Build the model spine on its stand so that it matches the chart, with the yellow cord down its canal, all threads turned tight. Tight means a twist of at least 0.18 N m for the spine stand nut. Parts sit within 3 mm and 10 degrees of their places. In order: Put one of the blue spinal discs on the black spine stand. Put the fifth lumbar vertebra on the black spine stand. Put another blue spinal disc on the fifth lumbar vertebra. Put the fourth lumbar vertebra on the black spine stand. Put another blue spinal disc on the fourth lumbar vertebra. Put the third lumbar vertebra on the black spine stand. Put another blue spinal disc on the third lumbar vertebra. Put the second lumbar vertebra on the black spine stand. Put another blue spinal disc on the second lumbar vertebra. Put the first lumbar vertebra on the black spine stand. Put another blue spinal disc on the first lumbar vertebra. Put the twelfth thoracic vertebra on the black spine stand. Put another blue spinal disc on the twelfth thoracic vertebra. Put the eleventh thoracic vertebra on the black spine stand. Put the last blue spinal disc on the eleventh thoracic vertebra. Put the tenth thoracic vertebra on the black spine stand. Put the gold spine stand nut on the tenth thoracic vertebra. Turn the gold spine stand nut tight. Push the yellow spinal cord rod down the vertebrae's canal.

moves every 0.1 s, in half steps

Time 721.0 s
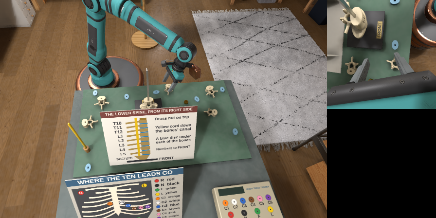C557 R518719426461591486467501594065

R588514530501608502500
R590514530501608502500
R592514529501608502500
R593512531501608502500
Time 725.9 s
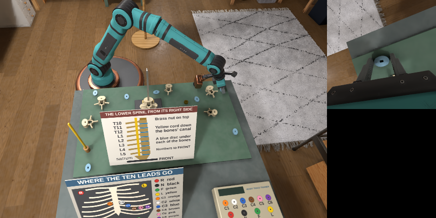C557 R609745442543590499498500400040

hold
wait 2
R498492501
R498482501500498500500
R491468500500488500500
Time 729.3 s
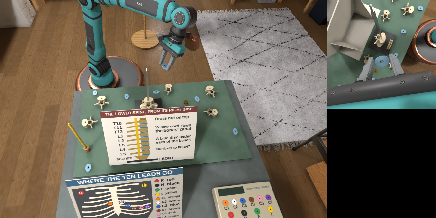C557 R510670416472591471428500569040

R414414440496392502500
R421424441496398502500
R431436444494406501500
R443452451496420500500
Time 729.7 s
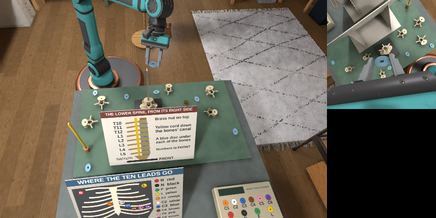C557 R497658406492591459402500519040

R455466459496434500500
R467480471498452501500
R478492481498466501500
R487498491498480501500
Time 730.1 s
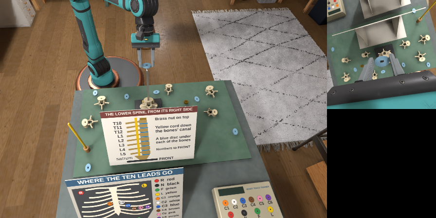C557 R492656400504590457400500491040

R495500498
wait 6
R500498504
hold
hold
R502498504503500501500
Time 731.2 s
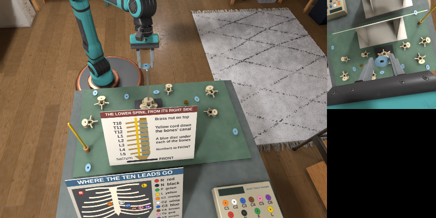C557 R491656400505590457401500489040

R503500503504500500500
R504502500507498501500
R504502500506498499500
R503502501504498500500
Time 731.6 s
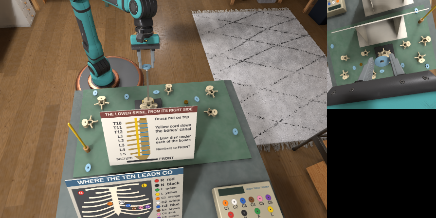C557 R492657400505591460401500488040

R503504501
R502508504
R501512502
R499514503
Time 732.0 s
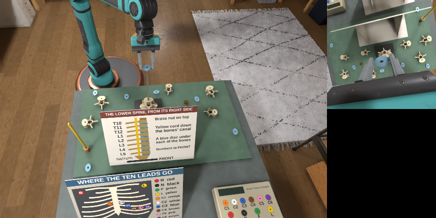C557 R492658400505592461401500488040

R499516503
R499524503
R499530503
R499536503496500500500
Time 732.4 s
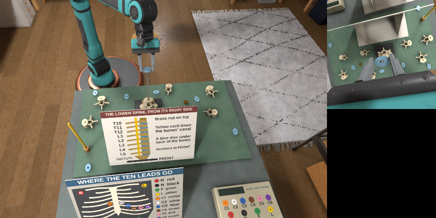C557 R492662400505592461401500488040

R500542504490500498500
R500556504
R500570504
R500584504
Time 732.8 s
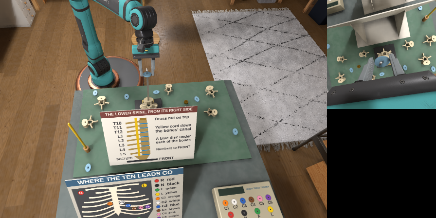C557 R492670400505590457401500488040

R500592504499500498500
R500596504
R499596503
R499596503
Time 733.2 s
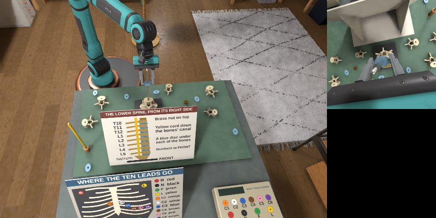C557 R492686400506590456401501488040

R499596503
R500596504
R500594504
R500592504
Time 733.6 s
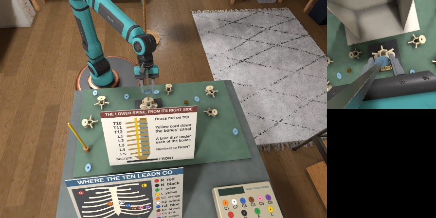C557 R492702400506590456401501488040

R499586503
R499574503
R499556503
R499534503
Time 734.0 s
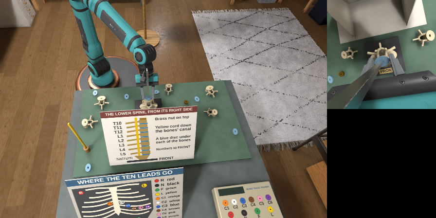C557 R492715400506590457401501488040

R499520503
hold
hold
hold
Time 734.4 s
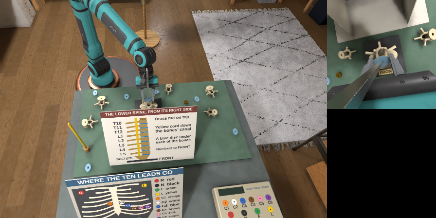C557 R492718400506590457401501488040

hold
R500496504500500500525
hold
hold
hold
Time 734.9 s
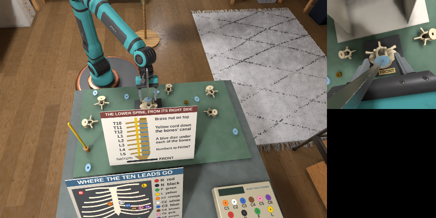C557 R492718400506590457401501488065

R500496504
R499492512
R496484526
R493474543
R490466560
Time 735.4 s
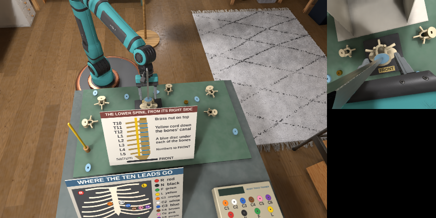C557 R492717402506590458401501488065

R488458571
R489456573
R493468558
R508480542
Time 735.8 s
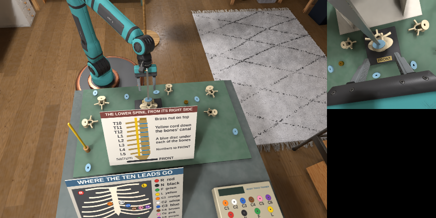C557 R490711412506590457401501488065

R533492534500498500500
R565504532500494500500
R601516534501490502500
R626526535501488502500
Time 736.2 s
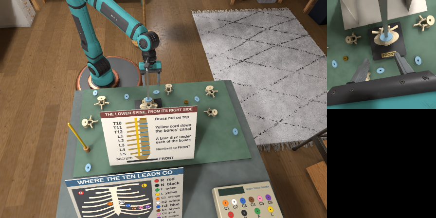C557 R498711418507590457401501486065

R644534538503488501500
R652538539502486499500
R654540540502486499500
R656540539502486499500
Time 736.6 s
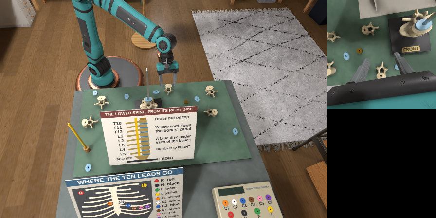C557 R522717424509590458402500479065

R655540542502486499500
R656540544502486499500
R654538545502486499500
R653536543502486499500
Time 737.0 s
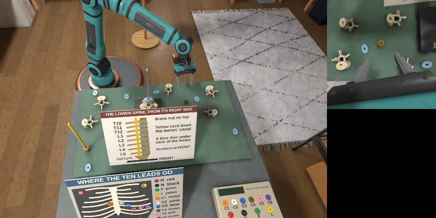C557 R544723430511591460404500473065

R653536543502486499500
R645534540502486499500
R633530537502488499500
R612526530500490500500
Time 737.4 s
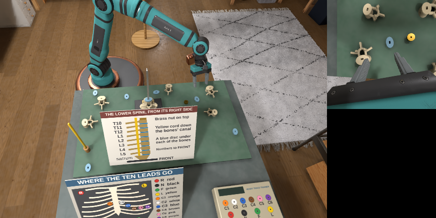C557 R571730437514591462406500465065

R590524525500492500500
R565522517499494498500
R542518510501494497500
R522512505
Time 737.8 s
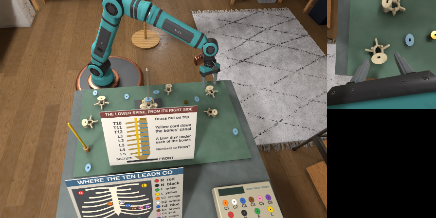C557 R584734441515591462408500461065

hold
R501500502500500500500
hold
R498498501
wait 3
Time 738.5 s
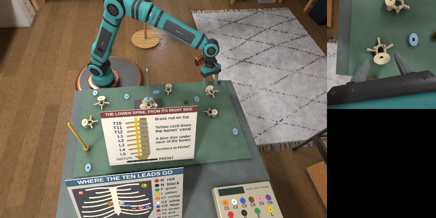C557 R585735441516591463408500461065

R497498499
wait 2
R501510497500502500500
R502524495500504500500
R502540495
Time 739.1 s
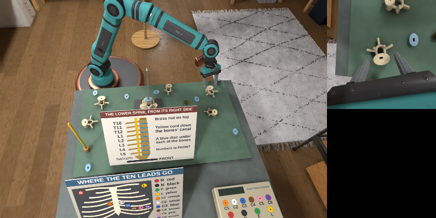C557 R585736441515591463408500461065

R501548497
R500542500
R498532501
hold
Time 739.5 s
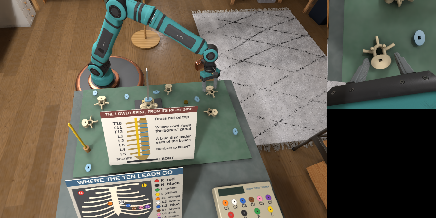C557 R586744440515591462407500462065

hold
hold
hold
R500498500500500500480
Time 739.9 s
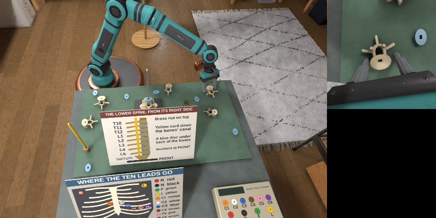C557 R586745440515591462407500462062

hold
hold
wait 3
R498492501
R498482501
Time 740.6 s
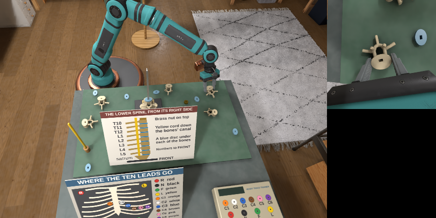C557 R586745440515591462407500462049

R490460498
R477432493499502498500
R454408481499504498500
R430388470500506500500
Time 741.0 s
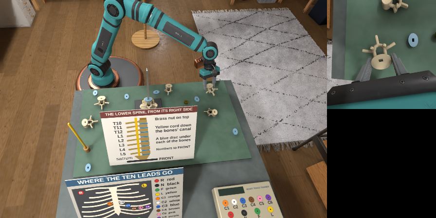C557 R583736439515591462407500463049

R408380461500506500500
R394376454500506500500
R388376452500508500500
R386378451
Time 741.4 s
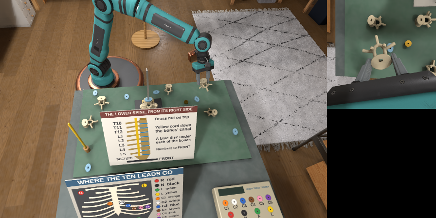C557 R567717432514591462406501466049

R386378453499508503500
R386378453498506501500
R389378454498506501500
R389378454500506500500
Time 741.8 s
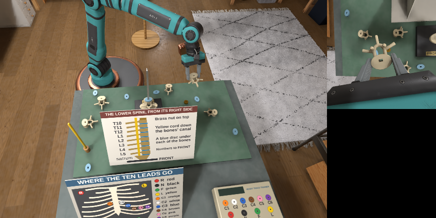C557 R552700425513591462405500469049

R387376454500508500500
R387376454498508501500
R384378456498508501500
R383382454499510503500
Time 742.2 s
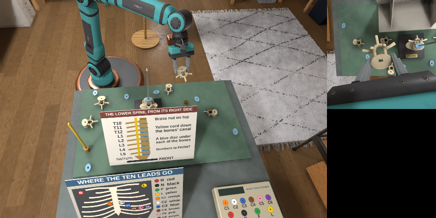C557 R531678416512591461404501472049

R378388454499510503500
R374396454498512501500
R373410456498514501500
R376426459498514501500
